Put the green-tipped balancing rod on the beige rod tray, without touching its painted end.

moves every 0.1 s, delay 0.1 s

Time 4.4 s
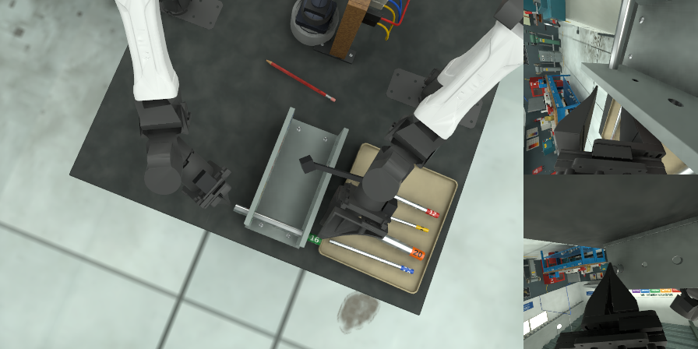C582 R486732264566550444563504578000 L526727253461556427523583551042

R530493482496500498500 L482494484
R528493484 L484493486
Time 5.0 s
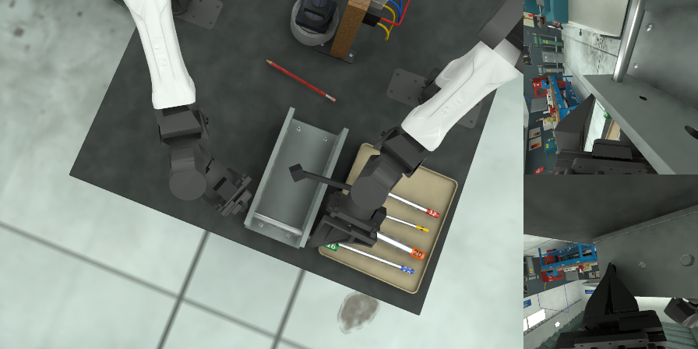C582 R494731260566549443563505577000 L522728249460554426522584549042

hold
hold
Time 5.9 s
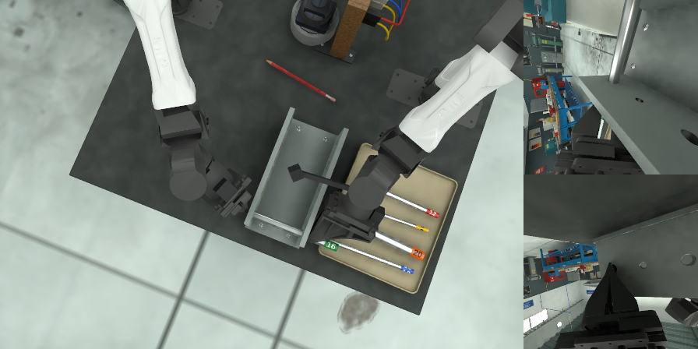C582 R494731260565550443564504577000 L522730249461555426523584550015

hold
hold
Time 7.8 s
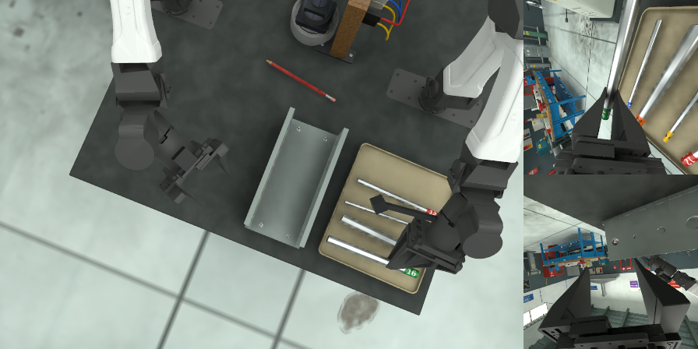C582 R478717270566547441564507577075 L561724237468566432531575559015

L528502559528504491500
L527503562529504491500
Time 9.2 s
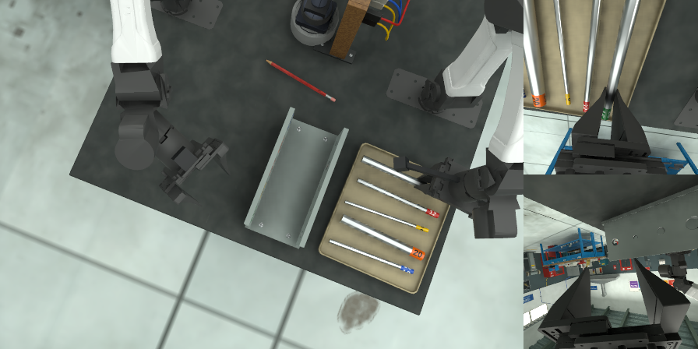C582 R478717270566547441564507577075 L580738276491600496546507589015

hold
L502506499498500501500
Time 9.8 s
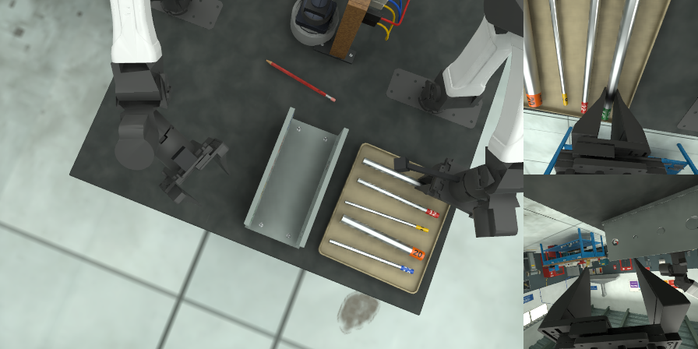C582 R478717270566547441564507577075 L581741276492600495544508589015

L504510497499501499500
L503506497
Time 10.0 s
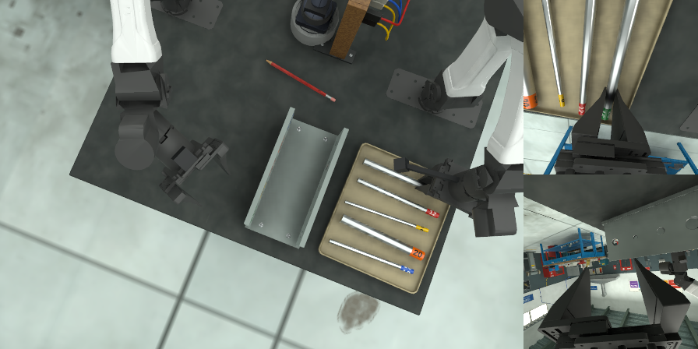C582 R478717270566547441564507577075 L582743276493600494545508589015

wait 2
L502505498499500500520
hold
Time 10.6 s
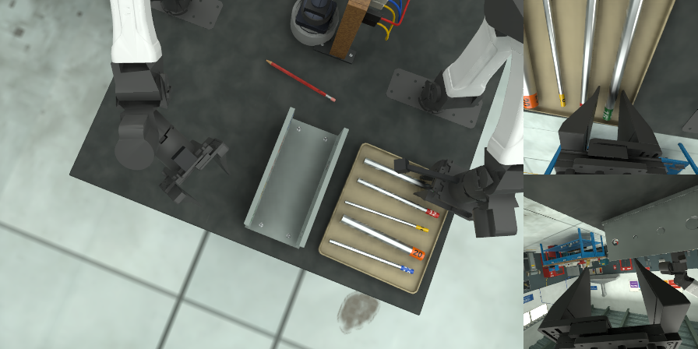C582 R478717270566547441564507577075 L582743275493600493545509589035

L502498501
L502485501
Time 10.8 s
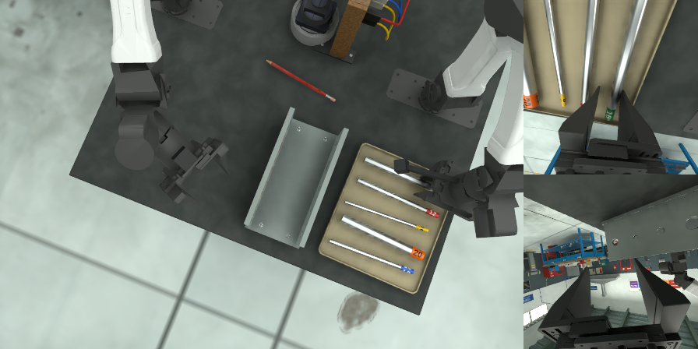C582 R478717270566547441564507577075 L582743275493599493545510589035

L501472500497500502500
L500459498491499505500
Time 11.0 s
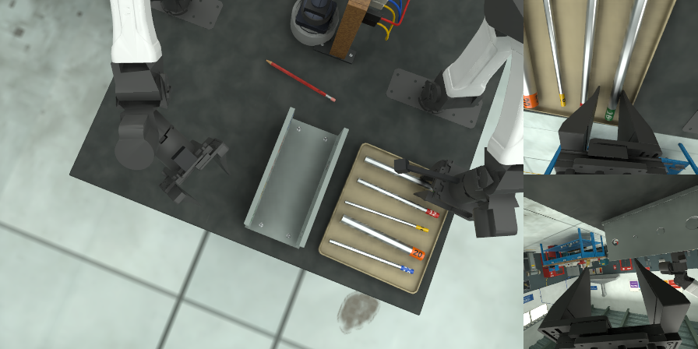C582 R478717270566547441564507577075 L582743276493600494545509589035

L497450494483499508510
L493448494480499511500
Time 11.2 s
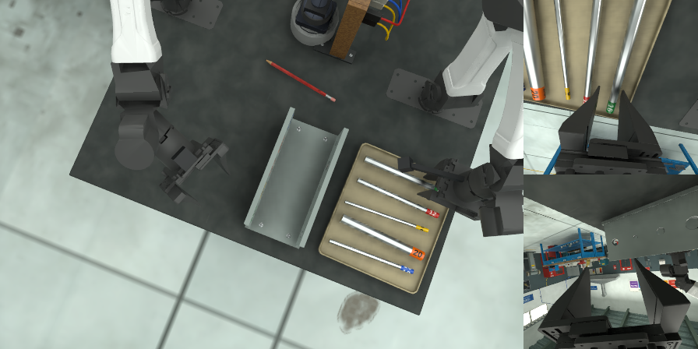C582 R478717270566547441564507577075 L583737274492599489544514589035

L488450494480500513518
L484455492481501513500
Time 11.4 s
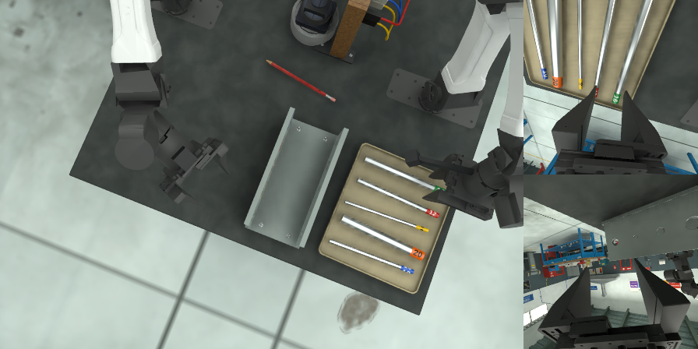C582 R478717270566547441564507577075 L583730273489597478542525587054

L483463491484501512500
L487474493
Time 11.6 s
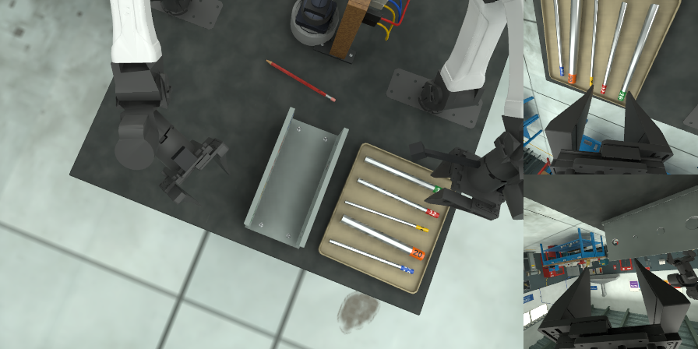C582 R478717270566547441564507577075 L581724272484594469541535584055

L491483495
hold
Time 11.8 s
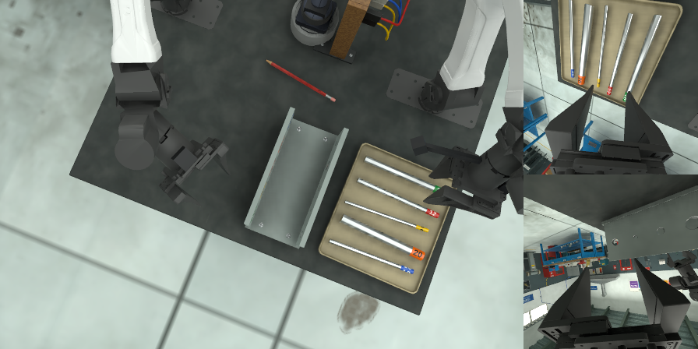C582 R478717270566547441564507577075 L579721272480591464540541582055

hold
hold
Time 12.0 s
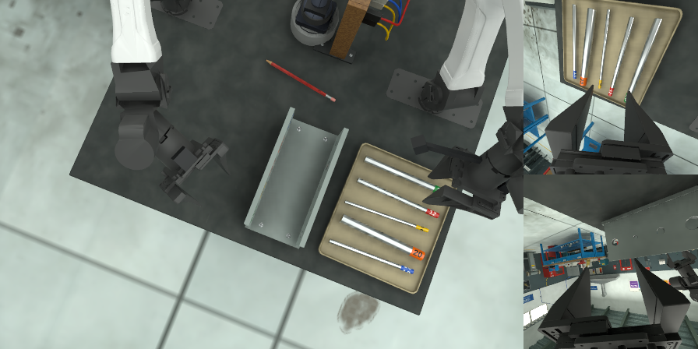C582 R478717270566547441564507577075 L578721271479591464540542582055

hold
hold
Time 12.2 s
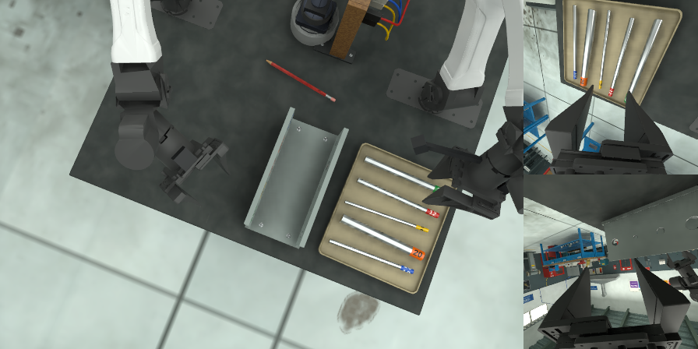C582 R478717270566547441564507577075 L578721271479591464540542582055

hold
hold
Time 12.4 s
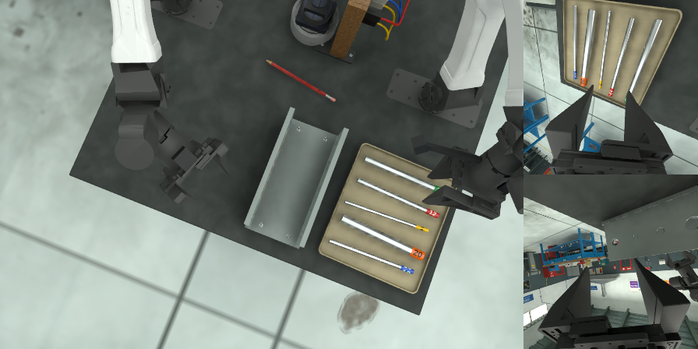C582 R478717270566547441564507577075 L578721271479591464540542582055

hold
hold
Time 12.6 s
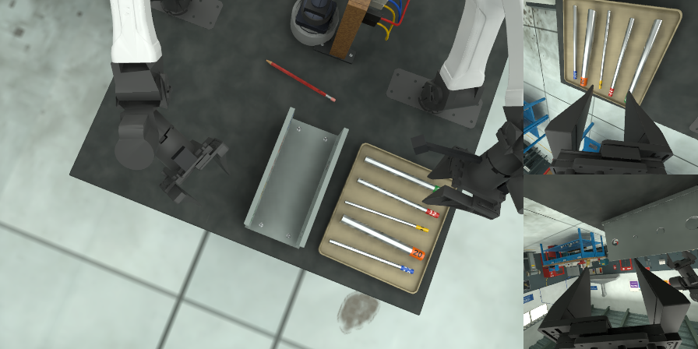C582 R478717270566547441564507577075 L578721271479591464540542582055

hold
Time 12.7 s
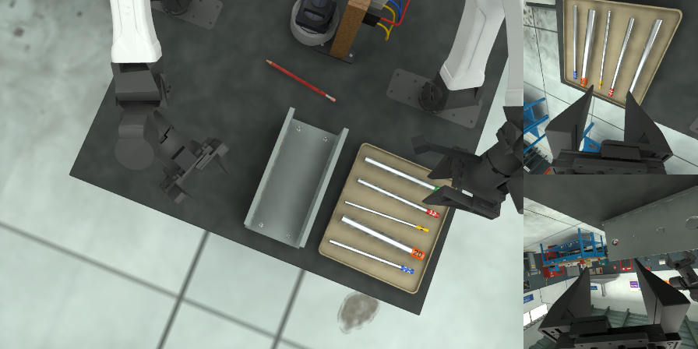C582 R478717270566547441564507577075 L578721271479591464540542581055

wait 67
R500499506
hold
hold
hold
hold
hold
hold
hold
hold
hold
hold
hold
hold
hold
hold
hold
hold
hold
hold
hold
hold
hold
hold
hold
hold
hold
hold
hold
hold
hold
hold
hold
hold
hold
hold
hold
hold
hold
hold
hold
hold
hold
hold
hold
hold
hold
hold
hold
hold
hold
hold
hold
hold
hold
hold
hold
hold
hold
hold
hold
hold
hold
hold
L499495498
done
